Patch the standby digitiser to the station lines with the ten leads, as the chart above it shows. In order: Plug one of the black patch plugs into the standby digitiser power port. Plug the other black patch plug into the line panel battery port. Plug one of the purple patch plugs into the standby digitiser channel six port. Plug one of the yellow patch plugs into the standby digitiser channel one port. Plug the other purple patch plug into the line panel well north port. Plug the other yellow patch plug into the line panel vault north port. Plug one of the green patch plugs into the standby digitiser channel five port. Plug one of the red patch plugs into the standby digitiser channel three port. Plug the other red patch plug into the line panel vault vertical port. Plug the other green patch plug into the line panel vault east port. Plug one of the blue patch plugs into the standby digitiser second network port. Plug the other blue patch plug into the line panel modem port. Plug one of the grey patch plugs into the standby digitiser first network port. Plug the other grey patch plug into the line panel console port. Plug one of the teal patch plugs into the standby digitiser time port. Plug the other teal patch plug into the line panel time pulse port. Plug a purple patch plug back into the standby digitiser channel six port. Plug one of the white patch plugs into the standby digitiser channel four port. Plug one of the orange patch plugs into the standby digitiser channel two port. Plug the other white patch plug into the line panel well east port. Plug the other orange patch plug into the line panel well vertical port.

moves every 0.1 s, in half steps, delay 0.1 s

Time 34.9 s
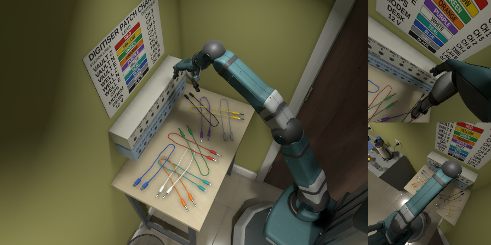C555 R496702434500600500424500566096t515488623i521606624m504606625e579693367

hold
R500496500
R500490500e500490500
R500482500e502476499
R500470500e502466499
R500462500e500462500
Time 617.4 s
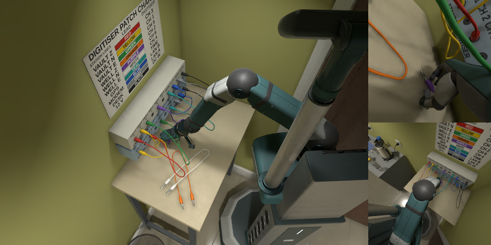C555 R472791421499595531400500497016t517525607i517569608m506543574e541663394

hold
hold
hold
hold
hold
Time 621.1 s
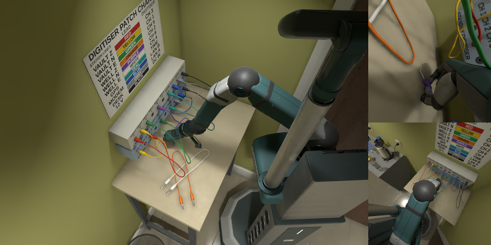C555 R476790423492589545401499483004t518531607i519555608m507545563e542661394

R511502497
R509500496
Rt498504497i501493497
hold
R502502501
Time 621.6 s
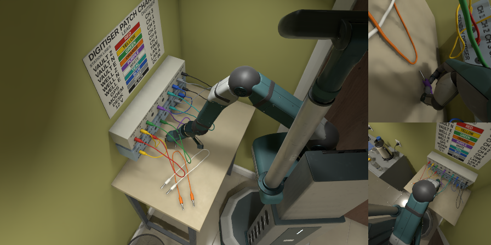C555 R478790422492589545401499483004t518531607i519555609m507545563e543661394

hold
hold
R520502493492506498500
R539502483486514498500t499502497i501494497
R544500480484516500500
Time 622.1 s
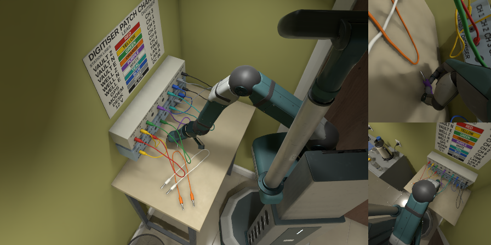C555 R481791421494591541401500487003t517532607i518556609m507545563e543660394

R541502484484518500500
R527502491480524499500t501504498i501493497
R514500495475530500500
R509502498473532501500
R509504496474532504500
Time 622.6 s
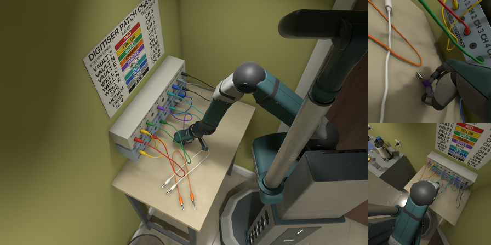C555 R489791417501597523400499510003t517532607i518556610m507545563e545657394

R509502496476532506500
R509502496476534506500
R509504498475534508500i502492496m500500501
R509504498477534509500
R509504496479534511500
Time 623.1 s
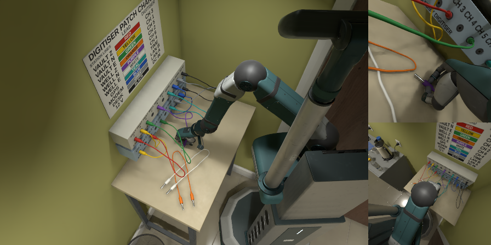C555 R491791415499600499409499541002t517533607i519556609m507545563e546656395

R510504494478534513500
R510504494478534513500
R510504494479532515500
R510506494481532518500
R510506494480530520500
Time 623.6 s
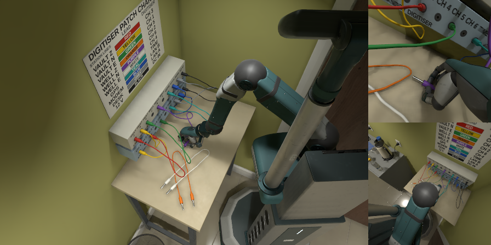C555 R492791414482597482426499568002t517533607i520556609m507545564e547656397

R510506494480530520500
R512506495482528522500
R512508493483528525500
R510508492483526527500
R510508492482524528500
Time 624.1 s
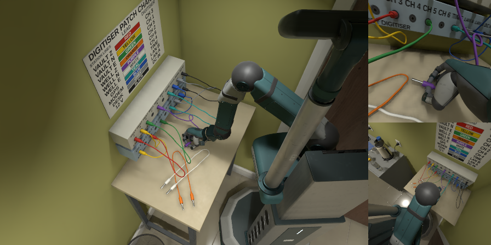C555 R494791412457586474448499585002t517533607i520556609m507545564e545659398

R510508494484522529500
R505508495489514518500
hold
hold
R503506497
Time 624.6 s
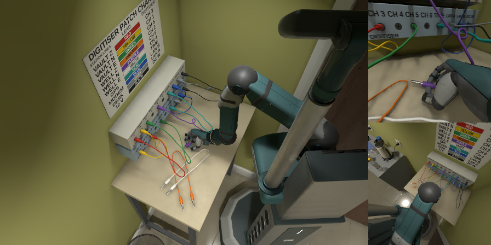C555 R494791412441576473459500591002t516533607i520556609m507545564e542665400

hold
hold
hold
hold
hold
